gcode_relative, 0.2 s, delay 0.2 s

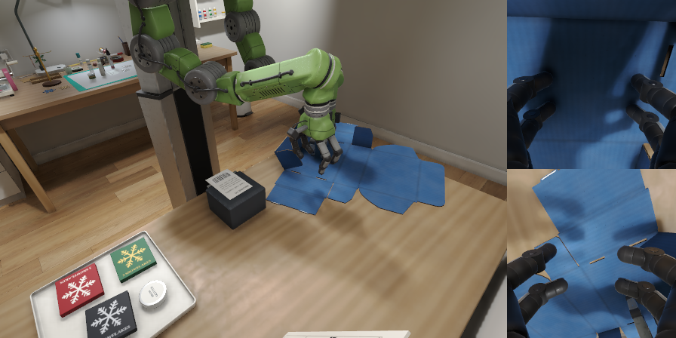R 498 -162 103, 1 6 -100, -90 43 1, 59, tips 18 -43 145, 18 32 133, -18 32 133, -18 -34 135. L 467 50 17, 1 -1 -100, 0 100 -1, 80, tips 18 48 147, 18 -48 146, -18 -48 147, -18 48 146. Base. Camera 666 -798 554, -40 70 -59, 89 46 -6

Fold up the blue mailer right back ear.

T1 G91 G1 X6.5 Y-0.7 Z-3.6 A0.7 B1.3 C-7.5 S37.8
T1 M100 (thumb) 0.0 5.7 2.1
T1 M100 (index) 0.0 -6.5 -2.1
T1 M100 (middle) 0.0 -7.7 -2.5
T1 M100 (ring) 0.0 8.0 -2.6
T2 G91 G1 X0.0 Y0.0 Z0.0 A0.0 B0.0 C0.0 S82.5
